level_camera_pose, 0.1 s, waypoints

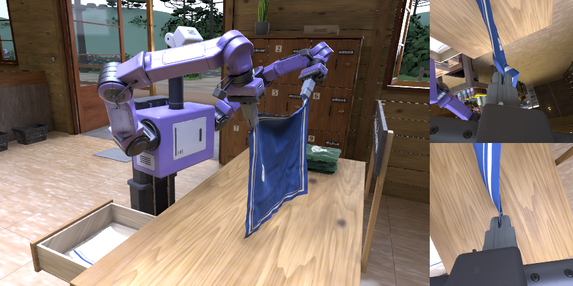R 112 185 837, 30 92 26, 78 -8 -62, 2. L 341 143 1126, -39 70 -60, 51 -37 -77, 2. Base. Camera 1414, 1 29 96, 100 -2 0
R528546459530592526578492438002 L585536532461570440551463423002 B500500500

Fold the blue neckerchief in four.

R531545456528594517578488438000 L589538529462568437555462426000
